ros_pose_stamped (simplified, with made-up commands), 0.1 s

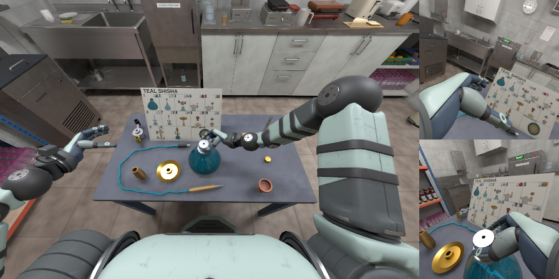R 462 25 894, -24 80 -56, 96 28 0, 27, tips 12 11 104, 12 63 105, 5 38 53, -9 36 47. L 401 339 1030, 57 -73 -38, -78 -63 5, 81, tips 13 10 103, 18 -89 104, 3 -89 105, -11 -90 102. Base. Head 0 55. Camera 126 2 1406, 57 0 -82, 0 -100 0
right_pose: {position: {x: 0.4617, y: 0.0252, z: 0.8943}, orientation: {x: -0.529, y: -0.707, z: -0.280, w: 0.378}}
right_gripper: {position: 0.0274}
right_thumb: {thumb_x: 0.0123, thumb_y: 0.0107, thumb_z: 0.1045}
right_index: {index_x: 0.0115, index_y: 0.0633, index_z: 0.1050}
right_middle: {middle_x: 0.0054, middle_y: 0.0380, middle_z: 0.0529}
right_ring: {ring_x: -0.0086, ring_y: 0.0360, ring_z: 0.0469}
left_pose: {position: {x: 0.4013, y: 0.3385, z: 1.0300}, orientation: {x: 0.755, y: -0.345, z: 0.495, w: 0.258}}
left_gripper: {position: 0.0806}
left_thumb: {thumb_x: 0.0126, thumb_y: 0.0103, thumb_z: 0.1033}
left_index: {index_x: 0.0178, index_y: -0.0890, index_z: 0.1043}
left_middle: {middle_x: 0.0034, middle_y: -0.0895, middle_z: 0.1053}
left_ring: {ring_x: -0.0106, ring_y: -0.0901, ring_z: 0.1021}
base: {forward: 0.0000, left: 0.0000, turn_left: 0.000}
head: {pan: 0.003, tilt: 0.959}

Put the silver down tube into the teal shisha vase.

right_pose: {position: {x: 0.4617, y: 0.0252, z: 0.8856}, orientation: {x: -0.529, y: -0.707, z: -0.279, w: 0.378}}
right_gripper: {position: 0.0120}
right_thumb: {thumb_x: 0.0143, thumb_y: 0.0338, thumb_z: 0.1003}
right_index: {index_x: 0.0155, index_y: 0.0405, index_z: 0.0989}
right_ring: {ring_x: -0.0086, ring_y: 0.0360, ring_z: 0.0468}
left_pose: {position: {x: 0.4010, y: 0.3385, z: 1.0302}, orientation: {x: 0.754, y: -0.345, z: 0.495, w: 0.257}}
